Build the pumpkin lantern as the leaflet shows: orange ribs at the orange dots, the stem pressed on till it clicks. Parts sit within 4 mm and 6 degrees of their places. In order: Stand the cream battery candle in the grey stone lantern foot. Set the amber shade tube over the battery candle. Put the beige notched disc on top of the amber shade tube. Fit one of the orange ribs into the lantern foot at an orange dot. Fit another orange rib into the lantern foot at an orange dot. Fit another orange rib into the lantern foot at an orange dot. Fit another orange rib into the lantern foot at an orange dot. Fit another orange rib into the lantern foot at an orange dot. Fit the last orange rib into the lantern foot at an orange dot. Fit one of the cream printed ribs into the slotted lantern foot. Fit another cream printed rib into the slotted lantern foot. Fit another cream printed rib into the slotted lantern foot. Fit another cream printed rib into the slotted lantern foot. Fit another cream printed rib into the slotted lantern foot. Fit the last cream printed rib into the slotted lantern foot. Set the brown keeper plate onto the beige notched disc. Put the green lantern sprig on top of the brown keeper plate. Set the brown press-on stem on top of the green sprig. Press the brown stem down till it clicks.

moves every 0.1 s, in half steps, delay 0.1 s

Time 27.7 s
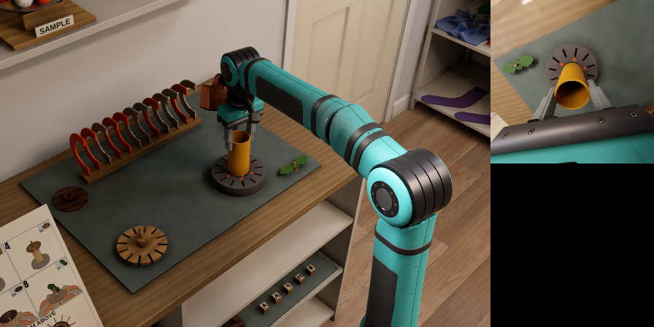C541 R507762572500600500420500440056

R501506498
R501508498
R501510498
R501510498
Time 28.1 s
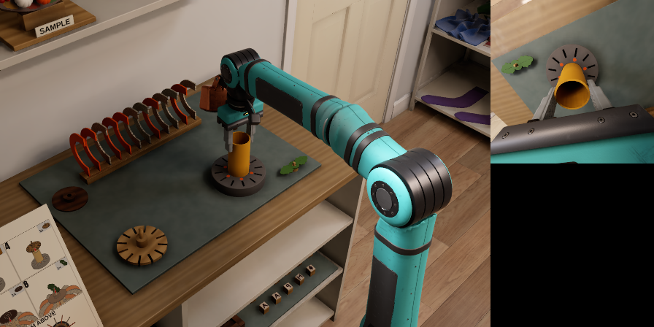C541 R507763572500600500420500440056

R501508498
R501504498
hold
hold
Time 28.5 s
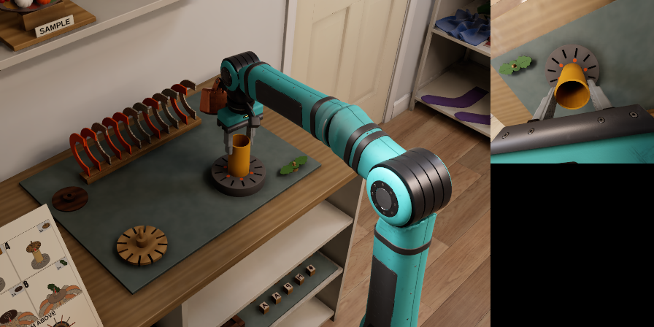C541 R507765572500600500420500440056

hold
R501498498500500500516
hold
hold
hold
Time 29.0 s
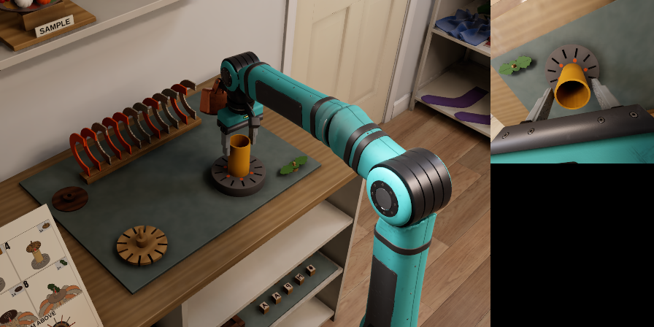C541 R507765572500600500420500440072

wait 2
R501484498
R500472497
R499460494
R497456488
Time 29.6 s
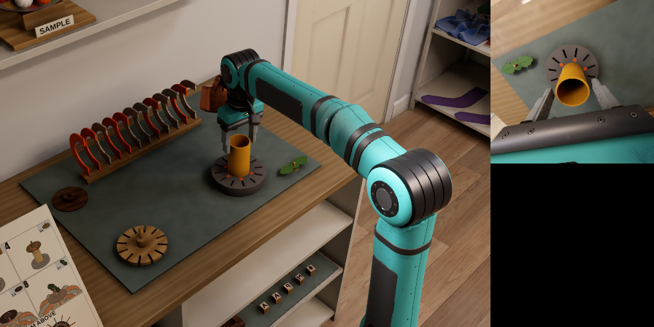C541 R507761572500600500420500440072

R486458475
R471464459
R446480432
R425496410500500500480
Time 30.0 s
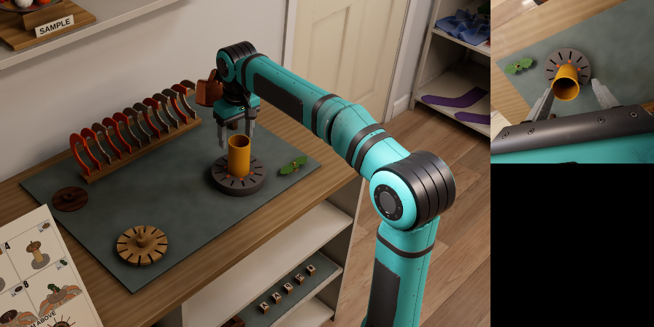C541 R502755565500600500420500440072

R409512391
R401522385
R400530383
R400534383
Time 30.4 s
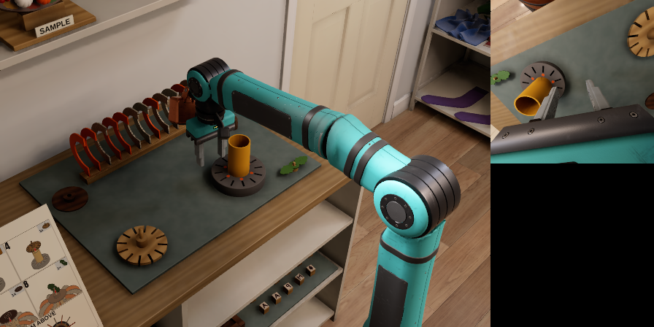C541 R485759546500600500420501440052

R400534383
R398534382
R399534385
R402534387
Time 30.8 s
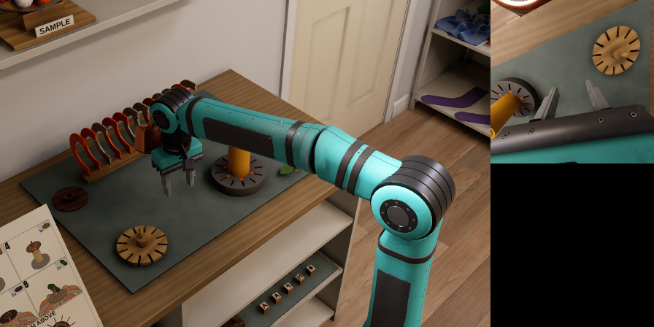C541 R467765525501600500420501440052

R412532400
R427526414
R446518438
R465510459
